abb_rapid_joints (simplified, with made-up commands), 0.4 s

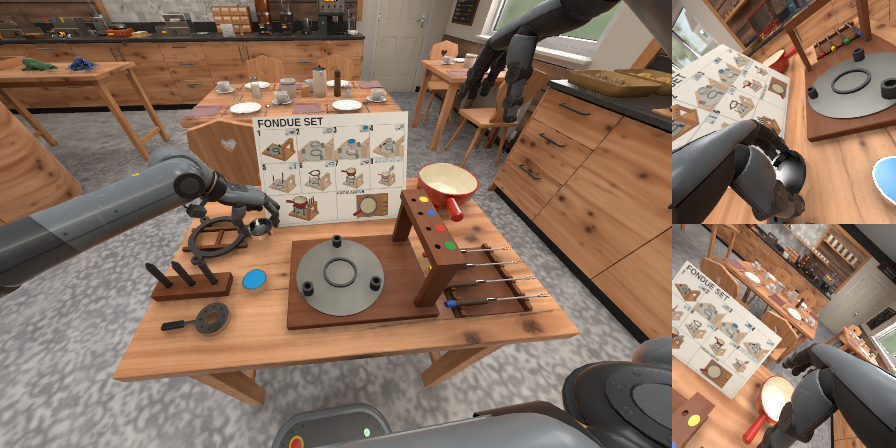R joints 53 89 -9 115 89 -97 40, 512 -325 1160, 0 0 -100, 100 0 0, 96, tips 17 -13 122, 29 106 123, 6 107 125, -18 107 121. L joints 54 70 -50 116 93 -58 -11, 554 131 872, -1 1 -100, -44 90 1, 58, tips 17 -10 124, 27 -85 125, 6 -85 125, -14 -42 57. Torso joints 529. Base. Camera 130 -11 1286, 70 -9 -71, -13 -99 0
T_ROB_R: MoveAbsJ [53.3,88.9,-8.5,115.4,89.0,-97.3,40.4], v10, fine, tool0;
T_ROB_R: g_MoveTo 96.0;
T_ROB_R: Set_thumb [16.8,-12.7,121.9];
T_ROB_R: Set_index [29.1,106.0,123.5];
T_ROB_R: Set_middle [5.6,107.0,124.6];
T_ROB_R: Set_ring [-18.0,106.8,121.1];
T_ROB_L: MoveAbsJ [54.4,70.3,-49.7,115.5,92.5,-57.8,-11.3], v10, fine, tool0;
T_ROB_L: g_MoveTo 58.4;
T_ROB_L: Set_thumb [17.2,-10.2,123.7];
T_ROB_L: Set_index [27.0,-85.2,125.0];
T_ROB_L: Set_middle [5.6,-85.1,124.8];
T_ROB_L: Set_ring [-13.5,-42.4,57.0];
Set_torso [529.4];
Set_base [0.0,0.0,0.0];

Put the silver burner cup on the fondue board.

T_ROB_R: MoveAbsJ [53.2,88.9,-8.4,115.4,89.0,-97.2,40.3], v10, fine, tool0;
T_ROB_L: MoveAbsJ [56.7,64.2,-51.2,123.1,91.2,-60.4,-10.0], v300, fine, tool0;
T_ROB_L: g_MoveTo 43.8;
T_ROB_L: Set_thumb [18.4,-26.1,122.4];
T_ROB_L: Set_index [26.1,-77.1,124.9];
T_ROB_L: Set_middle [5.6,-75.9,123.7];
T_ROB_L: Set_ring [-13.3,-42.0,57.1];
